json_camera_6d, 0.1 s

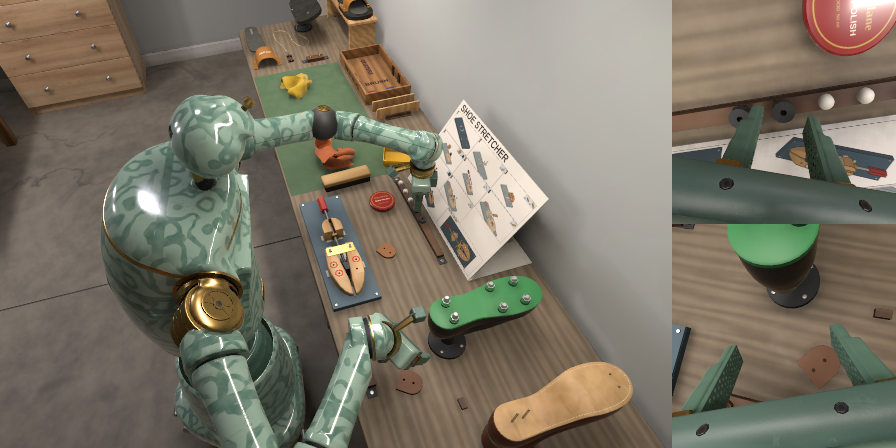R 155 253 960, 49 25 84, 62 57 -54, 84. L 240 -65 1321, 5 65 76, 11 -76 64, 39. Base. Camera 1015, -4 -66 -75
{"right": {"position": [0.155, 0.253, 0.960], "rotation": [0.610, -0.783, -0.121, 0.624, 0.569, -0.536], "gripper": 0.084}, "left": {"position": [0.240, -0.065, 1.321], "rotation": [-0.992, -0.055, 0.110, 0.113, -0.756, 0.645], "gripper": 0.039}, "base": [0.000, 0.000, 0.000]}

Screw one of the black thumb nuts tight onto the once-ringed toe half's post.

{"right": {"position": [0.156, 0.253, 0.960], "rotation": [0.610, -0.783, -0.121, 0.624, 0.569, -0.535], "gripper": 0.084}, "left": {"position": [0.241, -0.053, 1.334], "rotation": [-0.992, -0.056, 0.112, 0.115, -0.756, 0.644], "gripper": 0.038}, "base": [0.000, 0.000, 0.000]}
